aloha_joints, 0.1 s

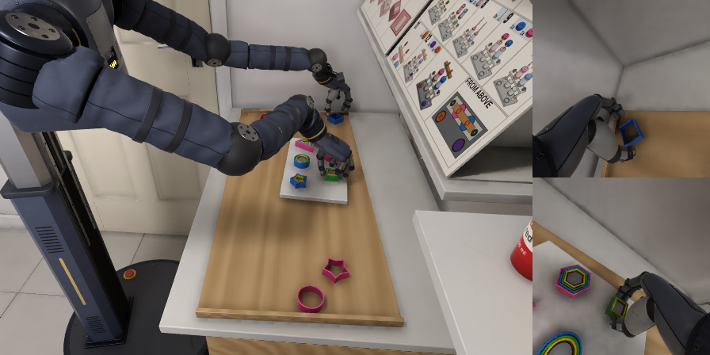R joints 57 2 -82 61 21 -73 84, 624 25 44, 0 0 -100, 97 -26 0, 31, tips 15 22 125, 24 68 125, 6 68 126, -10 43 56, -22 42 51. L joints 51 20 -30 40 15 -52 34, 731 364 52, 0 0 -100, -91 -42 0, 59, tips 15 -9 125, 24 -83 125, 6 -84 126, -10 -40 66, -21 -39 60. Torso joints 758. Base. Camera 336 -756 660, 10 78 -62, 99 -13 0
[0.884, 0.357, -0.515, 0.695, 0.269, -0.911, 0.598, 0.61, 0.015, -0.009, 0.125, 0.024, -0.083, 0.125, 0.006, -0.084, 0.126, -0.010, -0.040, 0.066, -0.021, -0.039, 0.060, 1.003, 0.033, -1.428, 1.063, 0.365, -1.268, 1.462, 0.32, 0.015, 0.022, 0.125, 0.024, 0.068, 0.125, 0.006, 0.068, 0.126, -0.010, 0.043, 0.056, -0.022, 0.042, 0.051, 0.758, 0.000, 0.000, 0.000]

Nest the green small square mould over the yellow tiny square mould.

[0.891, 0.333, -0.517, 0.613, 0.260, -0.844, 0.594, 0.54, 0.015, -0.013, 0.125, 0.024, -0.078, 0.125, 0.006, -0.079, 0.126, -0.010, -0.041, 0.065, -0.021, -0.039, 0.060, 1.004, 0.034, -1.427, 1.067, 0.366, -1.272, 1.462, 0.35, 0.015, 0.020, 0.125, 0.024, 0.070, 0.125, 0.006, 0.069, 0.126, -0.010, 0.043, 0.056, -0.021, 0.041, 0.052, 0.758, 0.000, 0.000, 0.001]
